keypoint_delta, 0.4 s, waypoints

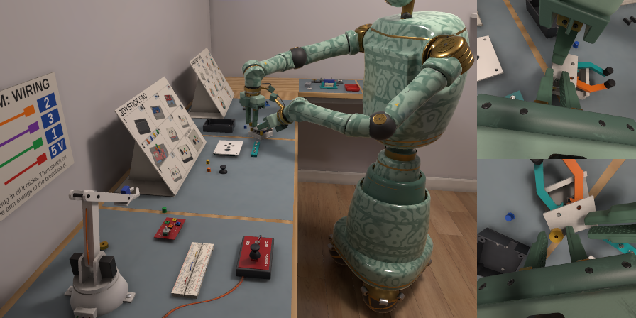R 50 514 1446, -2 100 2, 60 2 -80, 31. L 91 516 1404, -60 53 60, 71 1 71, 12. Base. Camera 1372, 0 43 90, 100 1 0

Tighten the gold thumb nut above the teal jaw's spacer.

R499502501481501466521500531 L499507500503505499503505499 B500500500
